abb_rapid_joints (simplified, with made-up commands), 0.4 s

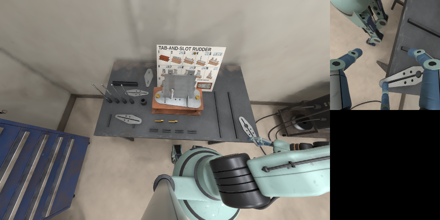R joints 77 48 111 24 51 -88, 92 -326 807, 9 50 -86, 98 -19 0, 116, tips 0 -65 147, 57 33 147, -58 34 146. Torso joints 276. Base. Camera 29 213 1500, 37 2 -93, 5 -100 0
MoveAbsJ [76.6,47.6,111.0,24.1,51.4,-88.0], v10, fine, tool0;
g_MoveTo 115.6;
Set_thumb [0.0,-65.0,146.8];
Set_index [56.6,32.6,146.7];
Set_middle [-57.5,34.4,146.5];
Set_torso [276.3];
Set_base [0.0,0.0,0.0];

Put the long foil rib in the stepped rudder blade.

MoveAbsJ [79.7,49.4,107.1,21.2,53.7,-87.8], v80, fine, tool0;
g_MoveTo 115.9;
Set_thumb [0.0,-64.9,146.7];
Set_index [56.7,32.2,146.5];
Set_middle [-59.5,30.4,146.5];
Set_base [0.0,0.1,0.0];
